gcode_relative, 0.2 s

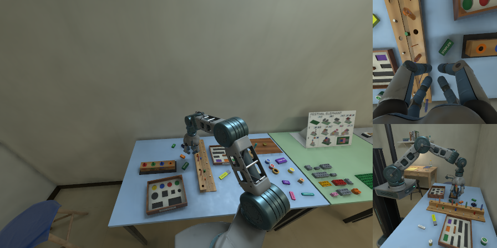R 601 78 887, 0 0 -100, 75 66 0, 26, tips 0 -23 158, 23 0 158, 0 23 158, -22 0 157. Base. Camera 26 156 1570, 79 -6 -61, -8 -100 0

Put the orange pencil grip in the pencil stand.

G91 G1 X6.2 Y-31.2 Z-0.5 A0.3 B0.0 C2.5 S26.4
